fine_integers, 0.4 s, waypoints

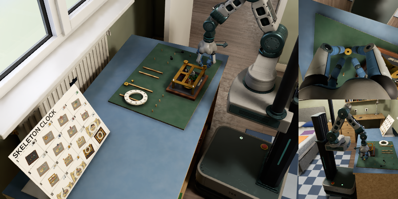R 407 -158 47, 0 0 -100, 39 92 0, 35, tips 0 -27 158, 27 0 158, 0 27 157, -27 0 157. Base. Camera -13 1253 1139, 35 -62 -70, -87 -49 0
40743,-15810,4691,-6205,-30769,42,3516,0,-2730,15789,2690,0,15775,0,2686,15731,-2706,0,15748,0,0,0

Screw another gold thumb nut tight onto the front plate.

40332,-15960,2495,-6216,-30777,30,3403,0,-2724,15791,2679,0,15779,0,2697,15726,-2636,0,15725,-5,1,7
